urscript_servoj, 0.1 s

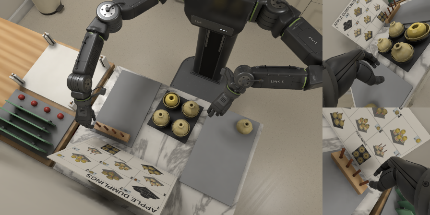R joints 91 36 -101 48 104 -47 -11, 715 -287 111, 0 0 -100, 94 35 0, 9, tips 13 24 104, 13 55 106, 6 36 62, -9 34 55, -18 33 50. L joints 94 62 -102 134 52 -62 63, 444 155 106, 0 -1 -100, -94 34 0, 32, tips 12 -17 105, 20 -62 105, 5 -62 105, -8 -34 55, -18 -32 49. Torso joints 658. Base. Camera 839 145 1017, -31 -20 -93, -44 90 -5
servoj([1.5943, 0.6207, -1.7549, 0.8420, 1.8130, -0.8173, -0.1926]) # right
rq_move(228) # right
set_thumb([0.013, 0.024, 0.104]) # right
set_index([0.013, 0.055, 0.106]) # right
set_middle([0.006, 0.036, 0.062]) # right
set_ring([-0.009, 0.034, 0.055]) # right
set_little([-0.018, 0.033, 0.050]) # right
servoj([1.6396, 1.0822, -1.7823, 2.3450, 0.9162, -1.0771, 1.0986]) # left
rq_move(154) # left
set_thumb([0.012, -0.017, 0.105]) # left
set_index([0.020, -0.062, 0.105]) # left
set_middle([0.005, -0.062, 0.105]) # left
set_ring([-0.008, -0.034, 0.055]) # left
set_little([-0.018, -0.032, 0.049]) # left
set_torso([0.658])
set_base([0.000, 0.000, 0.0000])

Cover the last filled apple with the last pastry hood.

servoj([1.5961, 0.6205, -1.7551, 0.8417, 1.8125, -0.8182, -0.1919]) # right
rq_move(227) # right
set_thumb([0.014, 0.025, 0.104]) # right
set_index([0.013, 0.055, 0.105]) # right
set_ring([-0.009, 0.034, 0.054]) # right
set_little([-0.017, 0.033, 0.050]) # right
servoj([1.6700, 1.3163, -1.8109, 2.3514, 1.0024, -0.9829, 0.8696]) # left
rq_move(152) # left
set_little([-0.018, -0.033, 0.050]) # left
set_torso([0.657])
set_base([0.000, 0.000, -0.0001])
